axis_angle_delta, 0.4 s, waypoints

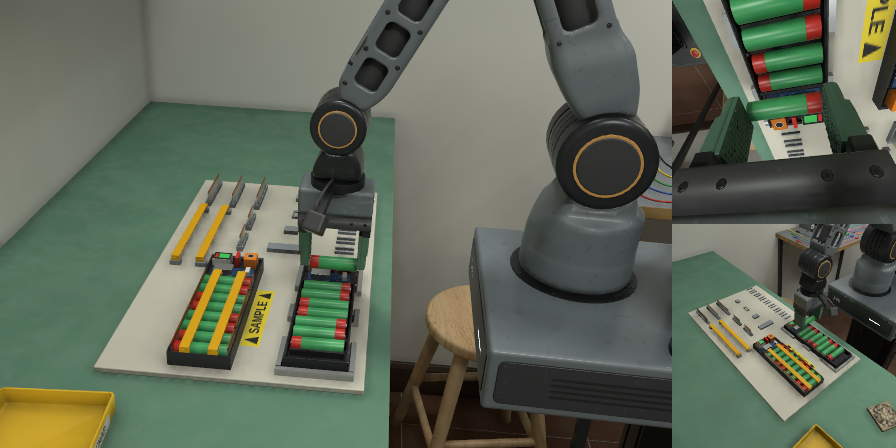R 371 -9 79, 0 0 -100, 100 4 0, 64. Base. Camera 291 849 559, 8 -89 -45, -99 -11 5

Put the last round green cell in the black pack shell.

position: 0.0 12.1 -0.1; rotation: 1.00 -0.04 0.00 0.5; gripper: 5.4
base: 0.0 0.0 0.0
